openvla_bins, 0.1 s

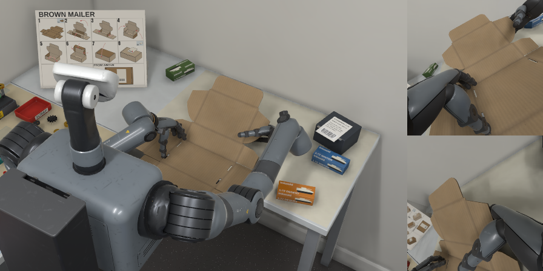R 146 -11 1735, -94 1 35, 35 -15 92, 96, tips 17 -13 122, 29 105 124, 6 107 125, -18 107 121. L -106 32 1753, 17 78 60, -55 58 -60, 90, tips 17 7 123, 28 -99 125, 6 -101 124, -17 -101 121. Base. Camera 2035, 2 -74 -67

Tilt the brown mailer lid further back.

128 128 128 128 128 128 255 128 128 128 128 128 128 128 128 128 128 128 128 114 121 135 128 128 128 250 128 128 128 128 127 128 128 128 128 128 128 128 128 128 128
